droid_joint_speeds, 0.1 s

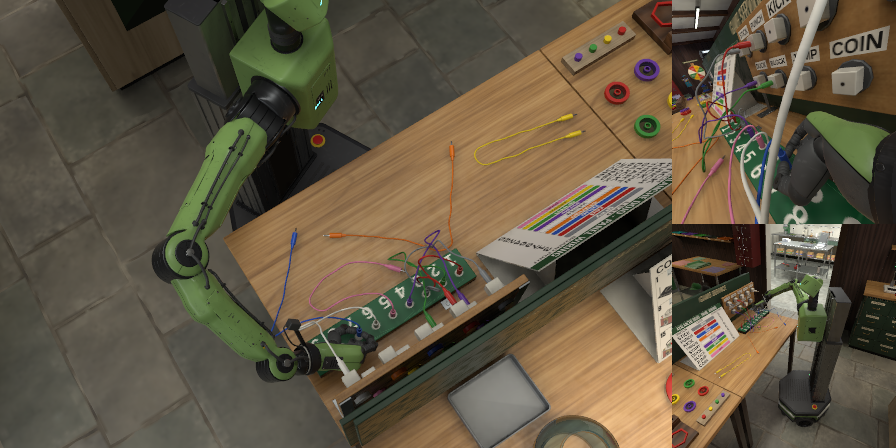R joints -32 103 84 50 135, 468 -393 864, -7 74 -67, 99 13 4, 1, tips 19 36 106, 18 59 109, 7 45 63, -10 43 57. Torso joints 521. Base. Camera 713 -698 2512, -24 27 -93, 84 54 -6

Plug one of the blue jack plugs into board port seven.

[-0.01, -0.01, -0.03, 0.01, -0.02, 1.00, 0.000, 0.000, 0.000, 0.000, 0.000, 0.000, 0.000, 0.000, 0.000, 0.000, 0.000, 0.000, 0.000, 0.000, 0.000, 0.00]
